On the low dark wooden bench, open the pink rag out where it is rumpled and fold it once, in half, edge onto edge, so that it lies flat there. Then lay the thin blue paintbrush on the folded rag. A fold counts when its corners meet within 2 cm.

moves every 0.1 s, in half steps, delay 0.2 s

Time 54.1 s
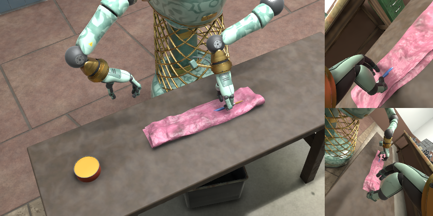C549 R456706442500600499598500517046t513510605i518568605m503568605e465640472 L531739456500600500463500593008t514476590i515446591m505464562e570680505

L499518502
L499516502
hold
L501502503
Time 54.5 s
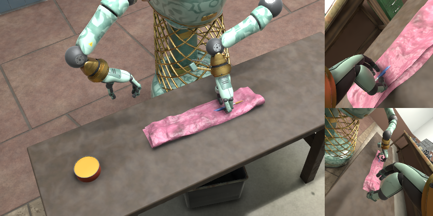C549 R456706442500600499598500517046t513510605i518568605m503568605e465640472 L531743456500600500464500593008t514475590i515445592m505463562e569682505

hold
hold
Lt500496501i500506500
hold
hold
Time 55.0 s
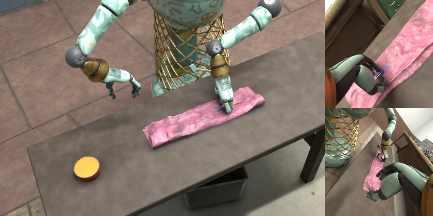C549 R456706442500600499598500517046t513510605i518568605m503568605e465640472 L531743456500600500464500593008t514475590i515445592m505463562e569683506

Li501506499
Li501506500
Lt501498500
Lt500496499i500505499
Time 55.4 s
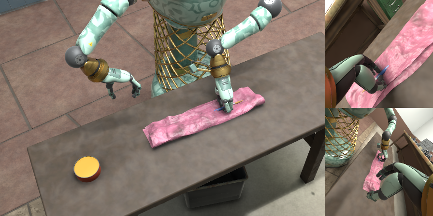C549 R456706442500600499598500517046t513510605i518568605m503568605e465640472 L531743456500600500464500593002t514472591i515451592m505463562e569683506

Lt500499499i500502499
Lt501496497i501505497m500500498
Lm500500497
Lt501495498
